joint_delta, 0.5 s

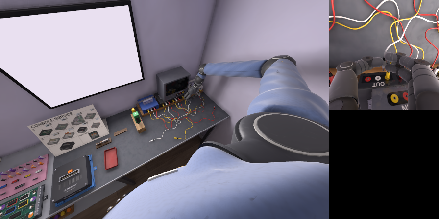R joints 68 70 -94 83 -57 4 12, 692 -642 84, 8 18 -98, -1 98 18, 2, tips 0 -13 159, 15 10 161, -15 13 161. Torso joints 937. Base. Head -29 52. Camera 122 -48 926, 54 -29 -79, -48 -88 0

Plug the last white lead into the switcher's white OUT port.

R512470476442510524461498t500515490i500488493m500486492 B500500500 E499500
